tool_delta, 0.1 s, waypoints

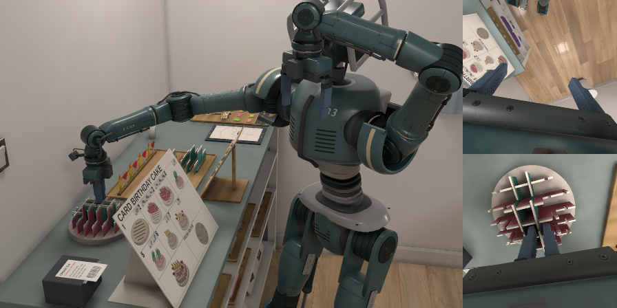R -421 898 1634, 1 100 -1, 20 1 98, 13. L 162 461 1260, 0 100 0, 62 0 -79, 110. Base. Camera 1001, 0 42 91, 100 1 0

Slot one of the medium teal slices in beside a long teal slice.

R477553432500500479500 L500500500 B500500500
